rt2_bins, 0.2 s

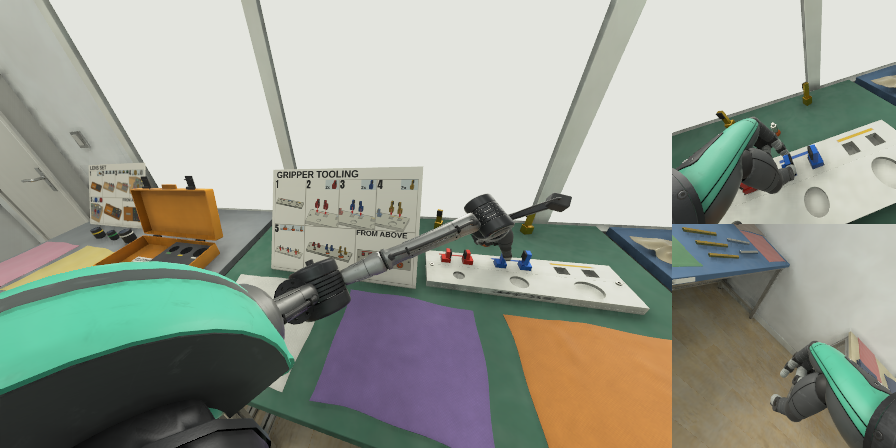R 221 -626 977, 0 -1 -100, 66 -75 0, 17, tips 15 25 124, 15 69 126, 6 43 74, -10 41 66, -22 39 60. L 691 144 883, 26 -34 -91, -84 -54 -4, 4, tips 16 -32 124, 16 -59 125, 7 -45 63, -11 -43 56, -22 -42 51. Base. Head 49 26. Camera 135 69 1280, 51 68 -53, 74 -66 -12

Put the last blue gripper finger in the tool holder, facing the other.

0 128 128 128 128 128 128 210 128 128 128 128 128 128 128 128 128 128 128 128 128 128 128 128 128 128 128 128 128 239 127 133 129 127 123 129 128 128 128 128 128 128 128 128 128 128 128 128 128 128
